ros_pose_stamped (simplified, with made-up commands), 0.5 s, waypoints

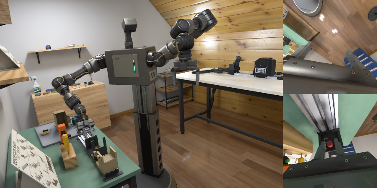R 507 -95 932, 32 55 -77, -87 50 0, 29. L 353 512 1282, 0 0 -100, 0 100 0, 110. Base. Camera 1353 800 1527, -84 -47 -27, -47 88 -9
right_pose: {position: {x: 0.5075, y: -0.0950, z: 0.9325}, orientation: {x: -0.471, y: 0.815, z: 0.169, w: 0.294}}
right_gripper: {position: 0.0286}
left_pose: {position: {x: 0.3525, y: 0.5124, z: 1.2821}, orientation: {x: 0.000, y: 1.000, z: 0.000, w: 0.000}}
left_gripper: {position: 0.1100}
base: {forward: 0.0000, left: 0.0000, turn_left: 0.000}

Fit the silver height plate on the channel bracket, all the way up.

right_pose: {position: {x: 0.4980, y: -0.1115, z: 0.9515}, orientation: {x: -0.471, y: 0.815, z: 0.169, w: 0.293}}
left_pose: {position: {x: 0.3529, y: 0.5132, z: 1.2816}, orientation: {x: 0.000, y: 1.000, z: 0.000, w: 0.000}}
base: {forward: 0.0001, left: 0.0000, turn_left: 0.000}
